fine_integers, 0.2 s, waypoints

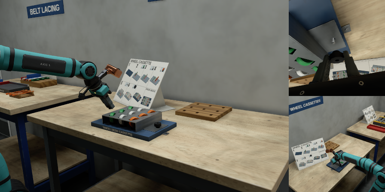R 551 105 82, 52 12 -85, -22 97 0, 30. Camera 89 -1094 420, 47 85 -23, 87 -49 -4
55095,10483,8211,-2897,25703,828,3039

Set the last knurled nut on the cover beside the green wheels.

55059,10096,6093,-2724,25708,800,2045
